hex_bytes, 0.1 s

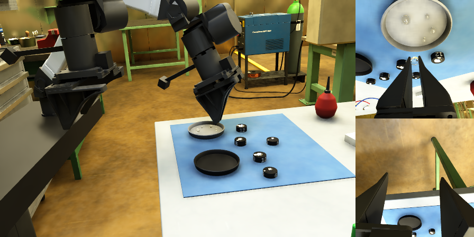R -213 199 566, 6 100 -1, 13 0 99, 75. L 68 268 680, 40 89 -20, 44 1 90, 11. Camera 312, -3 36 93, 100 7 0

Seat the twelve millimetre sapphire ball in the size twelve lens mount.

80080080080080080000076887E8187D67627D2E48
